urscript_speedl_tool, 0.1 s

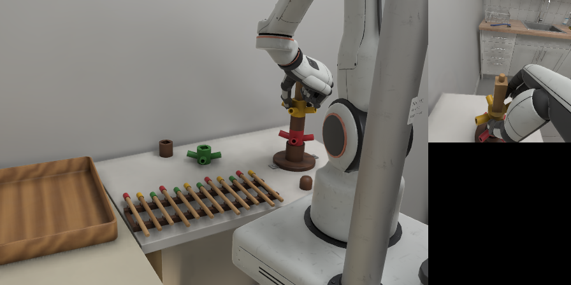R 249 426 1263, -9 88 46, 98 0 20, 25, tips 22 35 176, 22 98 178, 9 64 89, -14 60 79, -31 59 72. Base. Camera 617, 1 40 92, 100 -2 0

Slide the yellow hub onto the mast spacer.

speedl(in_tool([0.000, 0.000, 0.000, 0.00, 0.00, 0.00]), a=5)
rq_move(187)
set_thumb([0.000, -0.018, 0.000])
set_index([0.000, 0.016, 0.000])
set_middle([0.000, -0.011, 0.042])
set_ring([0.000, -0.006, 0.037])
set_little([-0.001, -0.006, 0.012])
set_base([0.000, 0.000, 0.00])
